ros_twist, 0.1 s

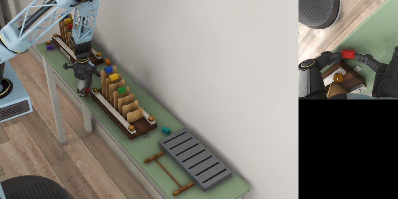R 496 121 22, 0 0 -100, 67 75 0, 32, tips 0 -30 158, 30 125 157, 0 25 160, -30 125 157. Base. Camera -60 -1420 1284, 40 66 -63, 86 -51 0

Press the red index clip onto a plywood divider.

twist: {linear: {x: 0.000, y: 0.000, z: 0.000}, angular: {x: 0.00, y: 0.00, z: 0.00}}
gripper: {position: 0.016}
thumb: {thumb_x: 0.000, thumb_y: 0.027, thumb_z: 0.000}
index: {index_x: 0.000, index_y: -0.011, index_z: 0.011}
middle: {middle_x: 0.000, middle_y: -0.017, middle_z: 0.002}
ring: {ring_x: 0.000, ring_y: -0.011, ring_z: 0.011}
cmd_vel: {linear: {x: 0.000, y: 0.000}, angular: {z: 0.00}}
